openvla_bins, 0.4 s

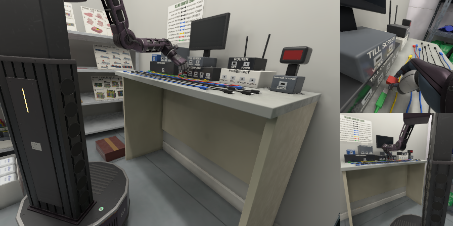R 98 -257 961, 37 74 57, 60 28 -75, 6, tips 14 28 105, 13 57 106, 6 37 53, -9 36 47, -18 35 43. Base. Camera 939, 6 -95 -31

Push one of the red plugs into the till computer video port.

134 126 133 125 127 129 0 128 128 128 128 128 128 128 128 128 128 128 128 128 128 128 128 128 128
